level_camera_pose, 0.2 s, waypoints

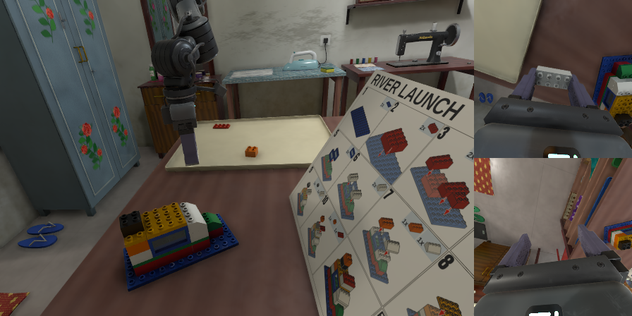R -483 139 384, 0 100 0, 94 0 35, 94. L -131 253 559, 0 100 0, 18 0 -98, 62. Base. Camera 351, -4 45 89, 100 9 0
R379535346500600500594500535094 L467563390500600500518500402062 B500500500

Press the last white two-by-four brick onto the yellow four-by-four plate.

L467561376500600500525500403051
